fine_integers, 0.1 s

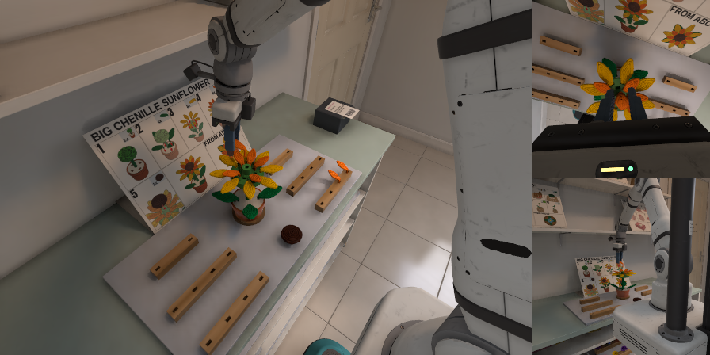R 590 -123 253, 7 3 -100, 41 -91 0, 21. Base. Camera 218 222 644, 43 -55 -71, -78 -63 2
58977,-12276,25342,-30566,-6594,-1241,2147,0,0,0

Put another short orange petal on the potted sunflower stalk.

60094,-10922,22814,-30453,-6704,-1280,0,-2,0,0
